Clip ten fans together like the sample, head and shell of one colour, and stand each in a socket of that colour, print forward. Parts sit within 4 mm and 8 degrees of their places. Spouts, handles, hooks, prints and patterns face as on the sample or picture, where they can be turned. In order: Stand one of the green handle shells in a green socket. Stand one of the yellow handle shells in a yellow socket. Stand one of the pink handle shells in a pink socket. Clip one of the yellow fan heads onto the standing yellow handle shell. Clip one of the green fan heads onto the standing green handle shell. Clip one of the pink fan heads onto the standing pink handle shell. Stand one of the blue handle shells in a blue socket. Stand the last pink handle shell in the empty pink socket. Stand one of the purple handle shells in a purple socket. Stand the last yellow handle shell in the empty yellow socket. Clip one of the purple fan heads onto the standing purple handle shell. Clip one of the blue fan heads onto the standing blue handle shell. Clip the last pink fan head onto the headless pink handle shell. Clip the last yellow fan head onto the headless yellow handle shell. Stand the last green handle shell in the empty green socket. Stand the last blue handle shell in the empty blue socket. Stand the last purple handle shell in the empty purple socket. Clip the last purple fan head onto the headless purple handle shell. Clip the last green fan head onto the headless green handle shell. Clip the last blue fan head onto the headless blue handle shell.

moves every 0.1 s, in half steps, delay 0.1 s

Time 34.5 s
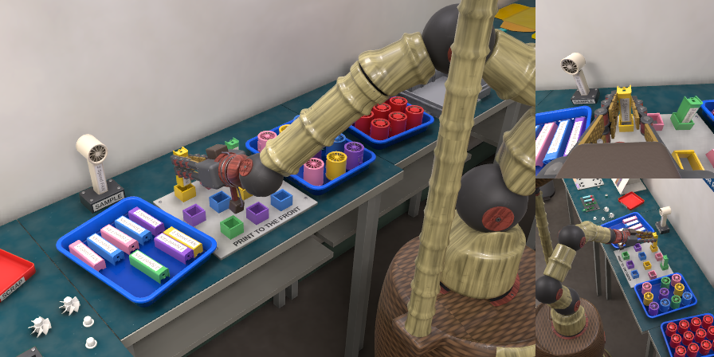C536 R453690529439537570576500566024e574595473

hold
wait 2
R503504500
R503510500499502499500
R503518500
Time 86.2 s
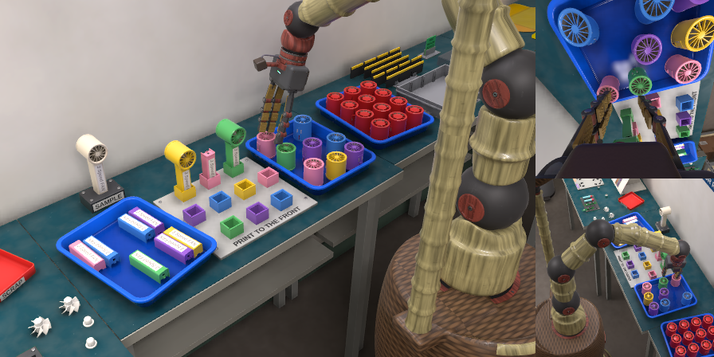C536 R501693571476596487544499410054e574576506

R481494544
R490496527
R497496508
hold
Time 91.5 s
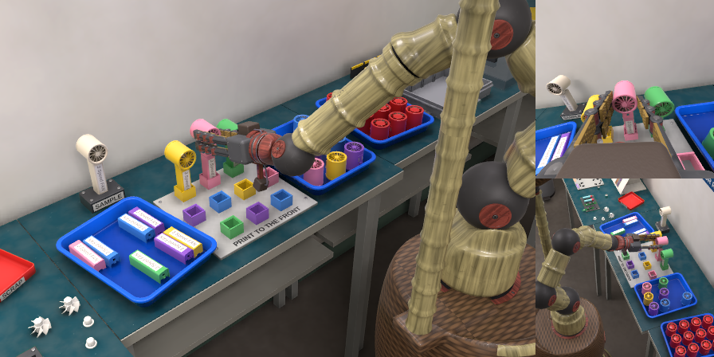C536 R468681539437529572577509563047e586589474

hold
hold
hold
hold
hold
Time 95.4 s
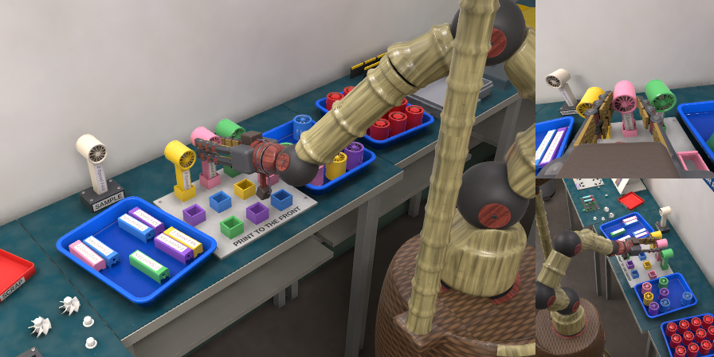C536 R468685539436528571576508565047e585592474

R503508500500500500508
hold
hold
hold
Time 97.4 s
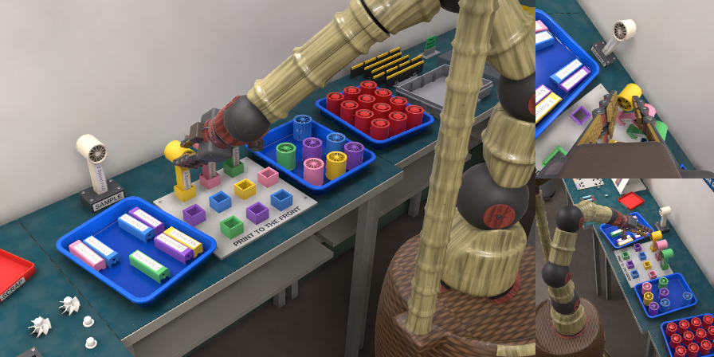C536 R454678520452566558500434575030e573570473

R461512466513448442500
R462512467512446443500
R463514466510444445500
R462514464507442448500
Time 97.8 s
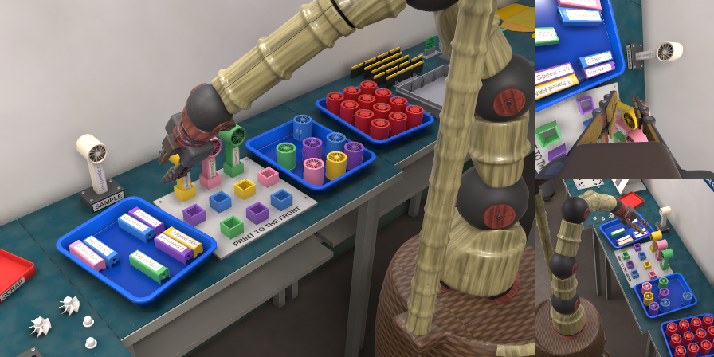C536 R445682513462579549448438559030e561569473

R461514463505438448500
R458514463503432449500
R455516460499428450500
R454516459497424452500
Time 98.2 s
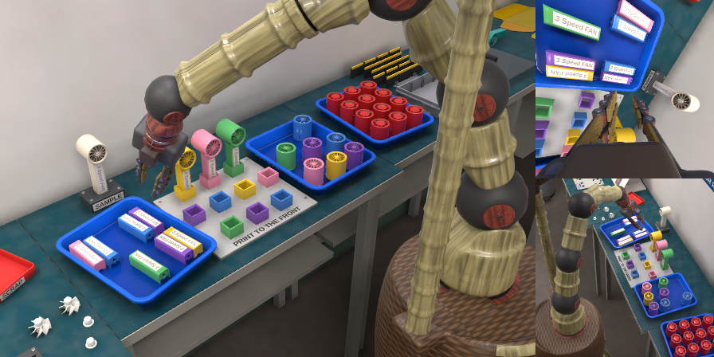C536 R436686505475589537410464524030e549572474

R449518457493420453500
R447520454490418456500
R442524450486416460500
R441530449485418465500
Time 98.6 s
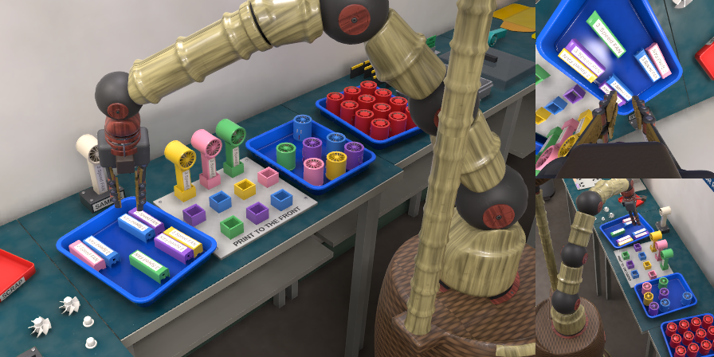C536 R425690496490597521404496471030e533582475

R444538452482424470500
R454544459483436477500
R473540476487458487500
R493530490494478494500
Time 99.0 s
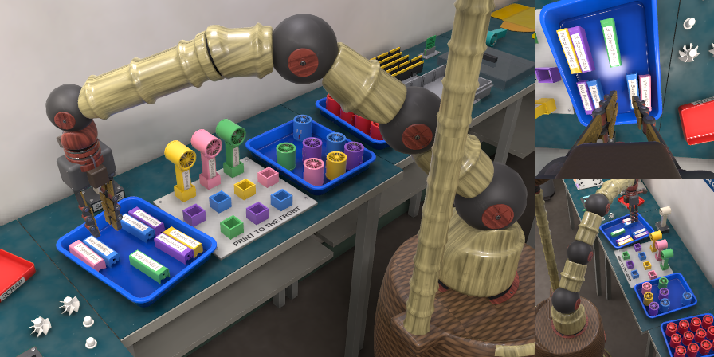C536 R414699486503600507430507429030e515598475

R504510499
hold
R503496500
hold
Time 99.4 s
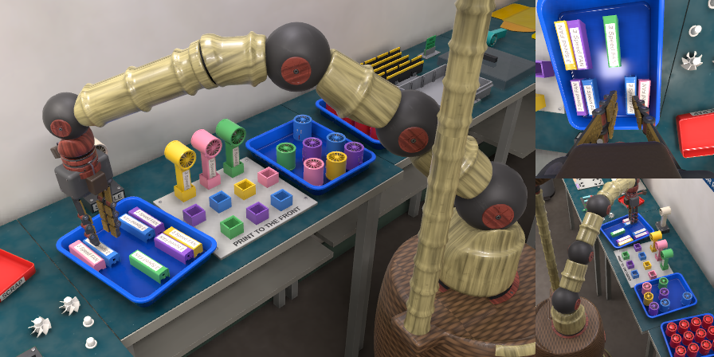C536 R413702486504600506435507425030e512602476

hold
hold
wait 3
R504506499499500499500
R507514499
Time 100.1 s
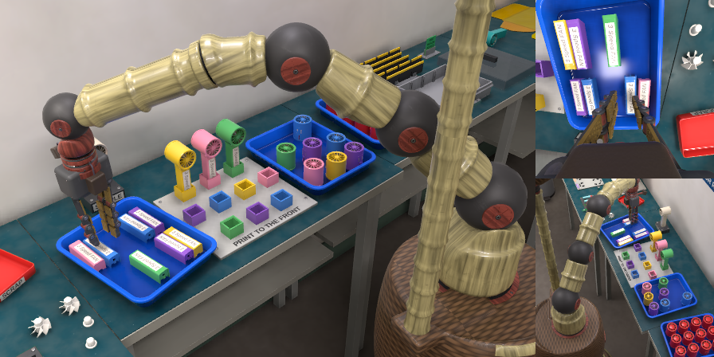C536 R413702486504600506435507425030e512602476

R506516500
R506512500
R508504506
R515502513
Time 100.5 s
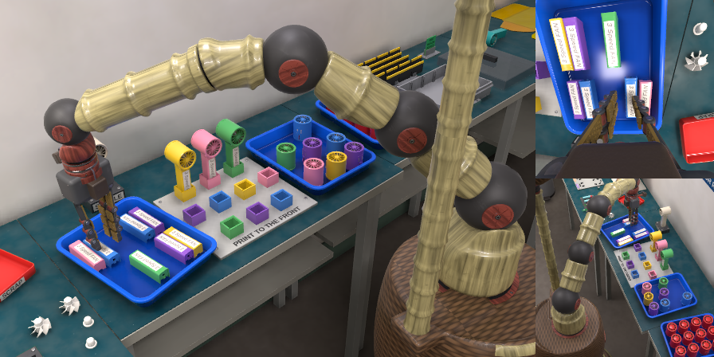C536 R414705486505600505435507425030e511603476

R520502517
R521502518
R515502513
R510498507
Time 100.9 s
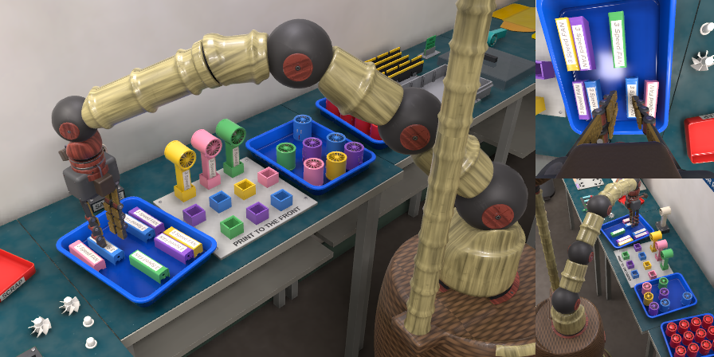C536 R416705489504600505435507425030e513601477

R504490501
R504482499503500503500
R506474489513500518500
R509472477522500534500
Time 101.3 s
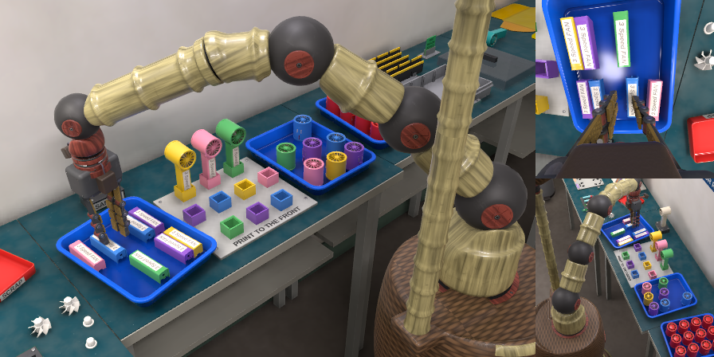C536 R417704490504600506435507425030e514600478

R513476470528498545500
R511486472527498544500
R509494480517498528500
hold
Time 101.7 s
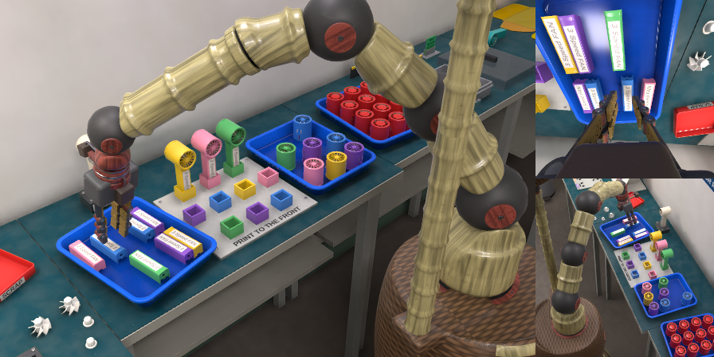C536 R419701485475594524434501425030e530585469

R499498499500500503500
hold
R504494499
hold
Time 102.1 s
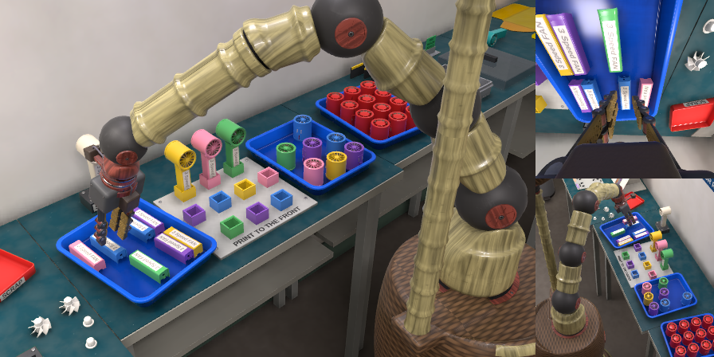C536 R418701484472593524434500425030e531584469

hold
hold
R501504499
R500512497
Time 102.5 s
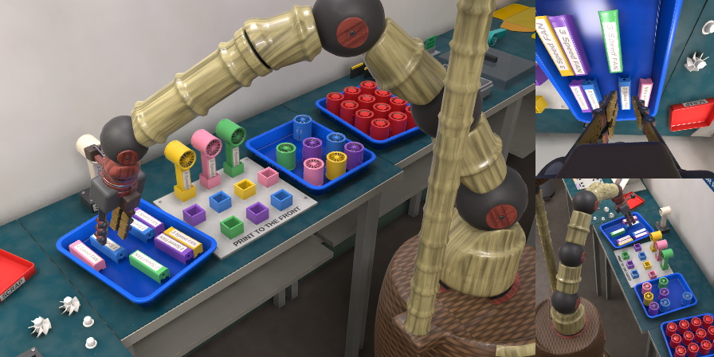C536 R419701484472593524434500425030e530584469

R501524496
R501528499
R503526500
R503520500
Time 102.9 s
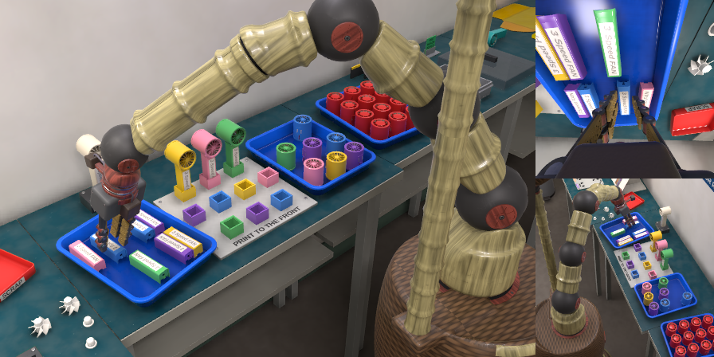C536 R418706484472593524434500425030e528586469

R504510499500498500500
hold
hold
R503496500500500500491
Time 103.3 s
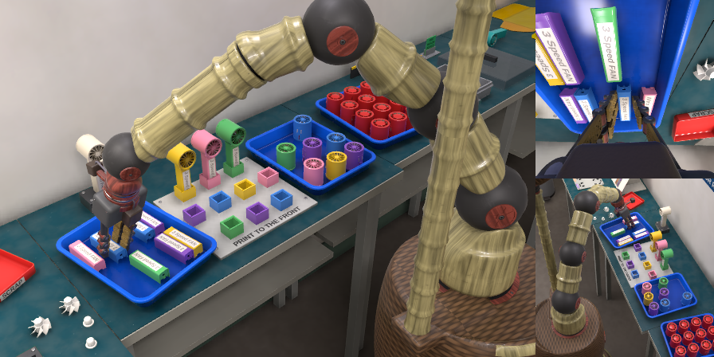C536 R419709484472593524435500424030e527587469

hold
hold
hold
hold
hold
